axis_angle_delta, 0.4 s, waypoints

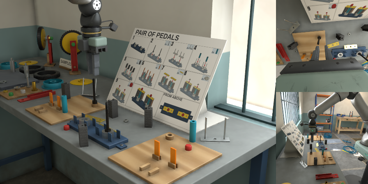R 604 -41 903, 0 0 -100, 0 -100 0, 18. Camera -54 -1015 1196, 63 71 -30, 75 -67 -1

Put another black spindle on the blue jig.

position: 0.8 1.5 -0.4; rotation: 0.40 -0.89 0.24 0.2
